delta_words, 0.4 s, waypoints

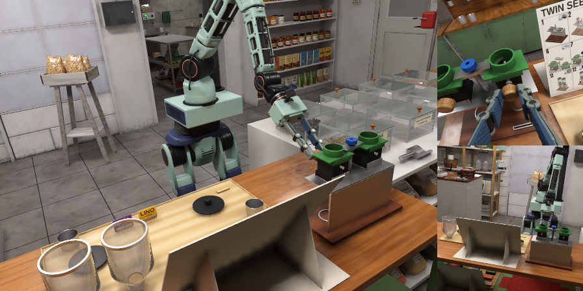R 250 439 906, 39 59 -70, -87 -1 -49, 30. Base. Camera 647, -3 41 91, 100 8 0

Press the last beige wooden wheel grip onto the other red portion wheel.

R right 1 near 5 close 30 B500500500
